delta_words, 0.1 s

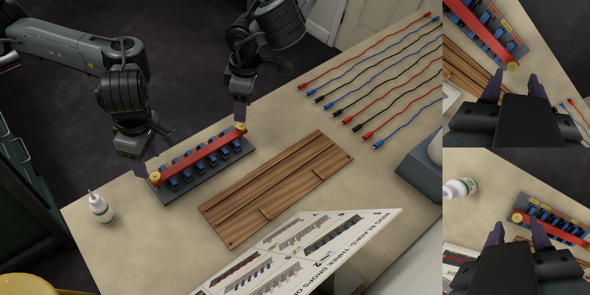R -164 591 408, 0 100 -1, 29 1 96, 50. L 53 591 569, 0 100 -1, 26 1 97, 50. Base. Camera 710, 0 80 60, 100 0 0

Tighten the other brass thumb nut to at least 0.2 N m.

R left 14 up 21 away 2 tipaway 1 ccw 17 L right 3 up 21 away 16 tipaway 1 ccw 16 B500500500
